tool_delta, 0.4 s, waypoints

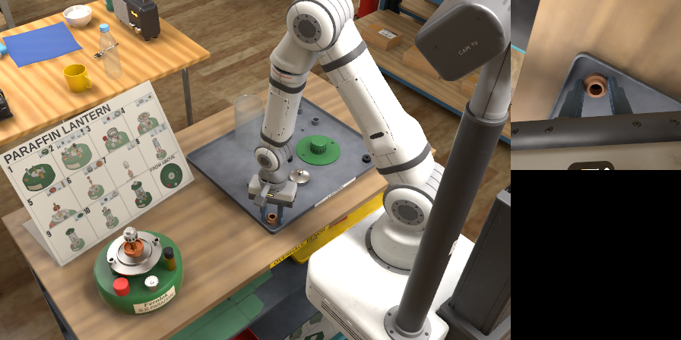R 42 1054 923, 1 100 -1, -96 1 29, 31. Base. Camera 1074, 0 69 72, 100 0 0

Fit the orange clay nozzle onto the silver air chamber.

R505504454500500500494 B501500499
